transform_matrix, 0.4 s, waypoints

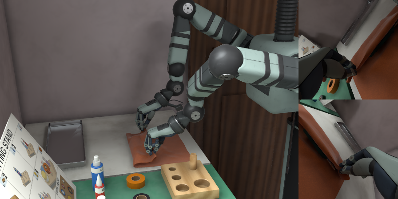R 513 -170 45, 26 1 -97, 96 10 26, 0, tips 13 34 106, 22 41 105, 7 43 107, -8 36 48. L 517 17 42, 26 -4 -97, -95 16 -26, 0, tips 12 -31 106, 18 -42 105, 5 -42 106, -9 -36 48. Base. Camera 740 1089 639, -19 -92 -35, -98 21 -2
right matrix: -0.101 0.961 0.258 0.513 0.995 0.102 0.008 -0.170 -0.019 0.258 -0.966 0.045; gripper: 0.000; thumb: 0.013 0.034 0.106; index: 0.022 0.041 0.105; middle: 0.007 0.043 0.107; ring: -0.008 0.036 0.048
left matrix: -0.165 -0.953 0.255 0.517 -0.986 0.161 -0.036 0.017 -0.007 -0.258 -0.966 0.042; gripper: 0.000; thumb: 0.012 -0.031 0.106; index: 0.018 -0.042 0.105; middle: 0.005 -0.042 0.106; ring: -0.009 -0.036 0.048
base: 0.000 0.000 0.000

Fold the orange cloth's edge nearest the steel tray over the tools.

right matrix: -0.102 0.967 0.233 0.499 0.995 0.102 0.011 -0.170 -0.013 0.233 -0.972 0.045; gripper: 0.039; thumb: 0.013 0.014 0.104; index: 0.019 0.064 0.105; middle: 0.005 0.064 0.105; ring: -0.008 0.034 0.056
left matrix: -0.165 -0.960 0.225 0.504 -0.986 0.164 -0.026 0.018 -0.012 -0.227 -0.974 0.042; gripper: 0.038; thumb: 0.012 -0.015 0.104; index: 0.020 -0.064 0.105; middle: 0.005 -0.065 0.105; ring: -0.009 -0.034 0.055
